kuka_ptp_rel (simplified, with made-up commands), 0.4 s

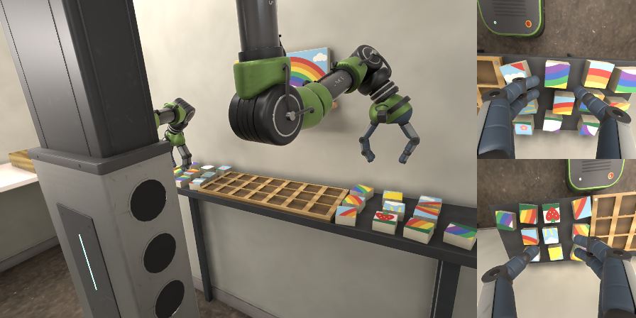R joints 14 -6 113 -38 -94 -112, 404 -374 181, -1 0 -100, 0 100 0, 53, tips 0 -36 145, 12 35 146, -12 35 146. L joints 15 -14 104 -38 -79 -105, 366 368 86, 0 0 -100, 6 100 0, 53, tips 0 36 145, 12 -34 146, -12 -34 146. Torso joints 816. Base. Camera -329 -454 408, 77 57 -29, 57 -82 -10

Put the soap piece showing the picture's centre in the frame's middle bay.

R: GRIP(54.0)
L: PTP_REL {A1 0.00, A2 0.26, A3 -3.37, A4 -0.31, A5 2.73, A6 1.32}
L: GRIP(53.5)
